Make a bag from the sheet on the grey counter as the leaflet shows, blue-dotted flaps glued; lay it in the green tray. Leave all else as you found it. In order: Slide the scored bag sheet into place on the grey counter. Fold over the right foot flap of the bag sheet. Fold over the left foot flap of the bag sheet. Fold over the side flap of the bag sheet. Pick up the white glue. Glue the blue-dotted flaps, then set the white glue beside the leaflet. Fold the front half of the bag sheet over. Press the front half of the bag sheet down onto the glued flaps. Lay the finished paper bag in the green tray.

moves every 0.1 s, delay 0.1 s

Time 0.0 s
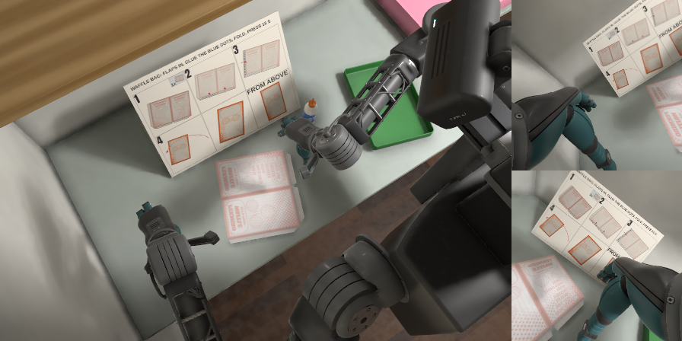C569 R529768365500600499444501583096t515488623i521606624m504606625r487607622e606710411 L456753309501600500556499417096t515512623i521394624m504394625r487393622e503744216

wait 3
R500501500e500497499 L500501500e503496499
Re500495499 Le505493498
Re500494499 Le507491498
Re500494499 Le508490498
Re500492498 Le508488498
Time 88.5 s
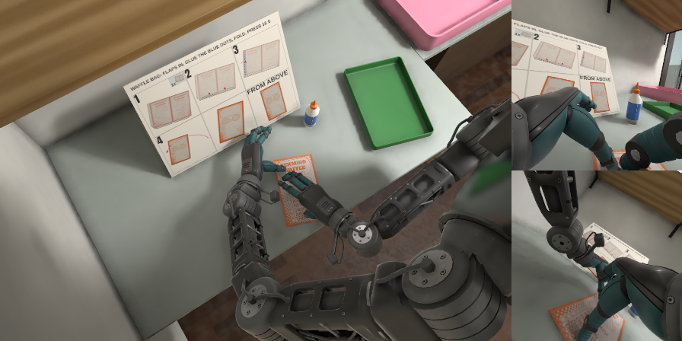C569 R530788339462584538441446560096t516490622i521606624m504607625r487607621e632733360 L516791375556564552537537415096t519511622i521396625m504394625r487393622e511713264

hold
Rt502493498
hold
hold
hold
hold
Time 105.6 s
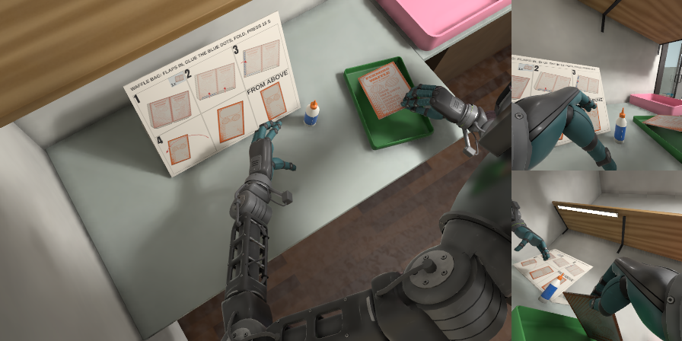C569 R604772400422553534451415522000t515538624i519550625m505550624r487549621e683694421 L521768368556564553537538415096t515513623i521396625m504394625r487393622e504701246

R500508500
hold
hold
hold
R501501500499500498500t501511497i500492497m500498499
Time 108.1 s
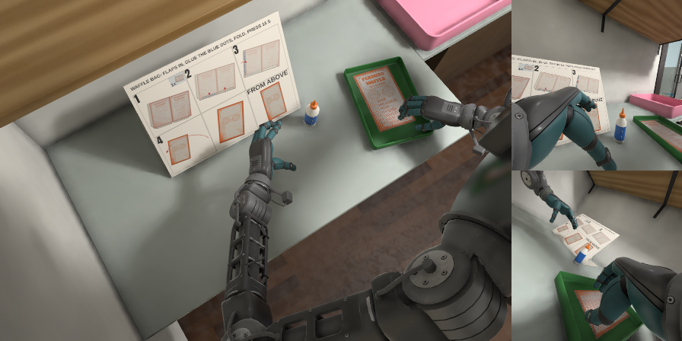C569 R610782393459589518418455536044t515517625i521577625m504576625r488577622e689684424 L521768368556564553537538415096t515513623i521396625m504394625r487393622e504701246

R519459492
R521461493
R517468494
R510481496
hold
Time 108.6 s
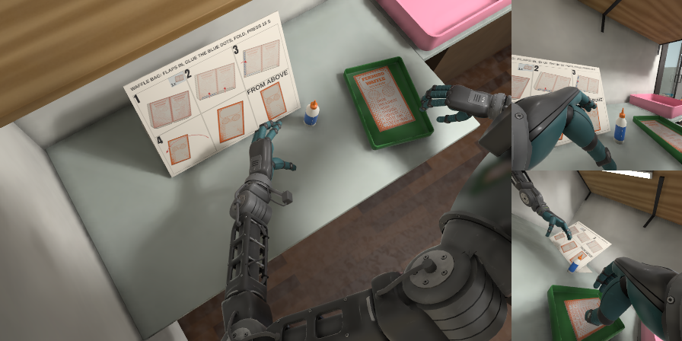C569 R619763390459589518418455536044t515517625i521577625m504576625r488577622e697665424 L521768368556564553537538415096t515513623i521396625m504394625r487393622e504701246

R500499499
hold
R500500500
hold
hold
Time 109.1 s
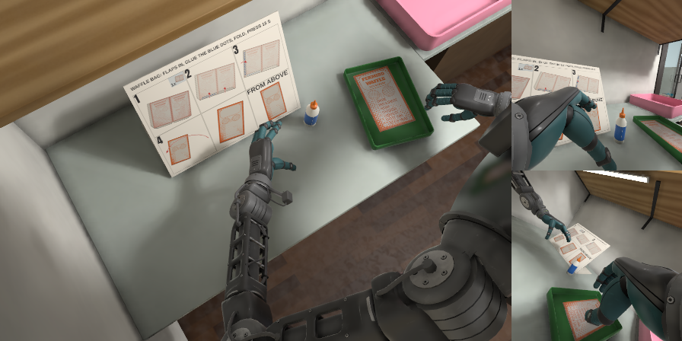C569 R620762390459589518418455536044t515517625i521577625m504576625r488577622e697665424 L521768368556564553537538415096t515513623i521396625m504394625r487393622e504701246

hold
hold
hold
hold
hold
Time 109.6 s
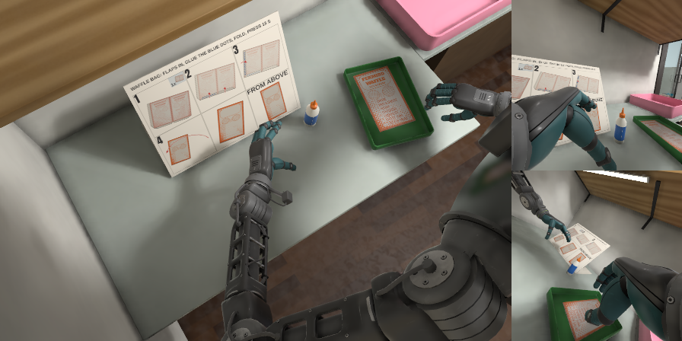C569 R619762390459589518418455536044t515517625i521577625m504576625r488577622e697665424 L521768368556564553537538415096t515513623i521396625m504394625r487393622e504701246

done
